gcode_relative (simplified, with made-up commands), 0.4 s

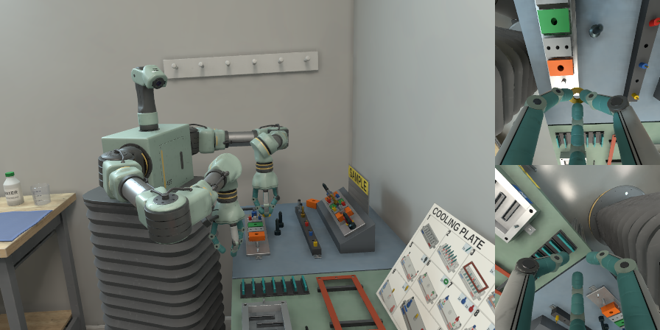R 358 -160 985, 0 0 -100, -65 76 0, 30, tips 0 -22 147, 20 12 147, -20 12 147. L 377 142 988, 0 0 -100, 67 74 0, 14, tips 0 13 147, 14 -8 147, -14 -8 147. Base. Camera 776 -1135 1502, -33 91 -25, 94 33 -6

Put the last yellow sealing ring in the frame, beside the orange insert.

T1 G91 G1 X-0.1 Y0.4 Z0.1 A0.0 B0.0 C0.0 S29.8
T2 G91 G1 X-6.8 Y-6.3 Z-14.6 A-0.4 B0.0 C0.8 S0.0
